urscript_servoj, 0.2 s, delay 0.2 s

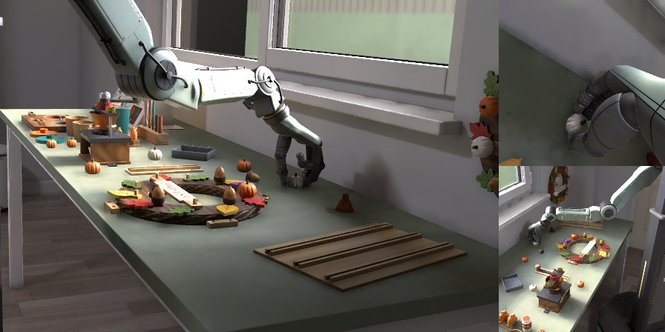R joints -68 34 57 -22 -61 39, 390 644 24, 0 0 -100, 82 57 0, 33, tips 19 26 150, 31 79 150, 8 79 151, -13 48 80. Torso joints 647. Base. Camera 743 -936 380, -28 94 -20, 95 30 5
servoj([-1.1945, 0.5905, 1.0000, -0.3920, -1.0646, 0.6861])
rq_move(181)
set_thumb([0.019, 0.026, 0.150])
set_index([0.031, 0.079, 0.150])
set_middle([0.008, 0.079, 0.151])
set_ring([-0.013, 0.048, 0.080])
set_torso([0.647])
set_base([0.000, 0.000, 0.0000])

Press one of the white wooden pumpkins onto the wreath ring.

servoj([-1.1943, 0.5831, 1.0530, -0.3830, -1.1065, 0.6665])
rq_move(221)
set_thumb([0.021, 0.047, 0.144])
set_index([0.030, 0.070, 0.147])
set_middle([0.008, 0.070, 0.146])
set_ring([-0.013, 0.048, 0.074])
set_base([0.000, 0.000, 0.0005])
